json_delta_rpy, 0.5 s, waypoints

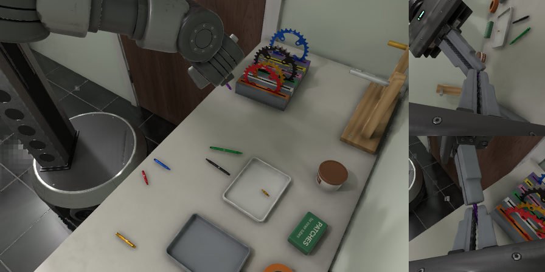R 585 -331 135, 7 73 -68, 85 32 42, 5. L 574 -302 134, 42 -89 -18, -14 13 -98, 3. Camera 527 -906 594, 3 63 -78, 100 -8 -3

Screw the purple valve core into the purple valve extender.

{"right": {"position": {"x": -0.2, "y": -0.7, "z": -0.7}, "rotation": {"roll": 0.0, "pitch": 0.1, "yaw": -0.1}, "grip": 0.00}, "left": {"position": {"x": 0.0, "y": -0.5, "z": 0.7}, "rotation": {"roll": -0.1, "pitch": 0.0, "yaw": 0.0}, "grip": 0.18}}
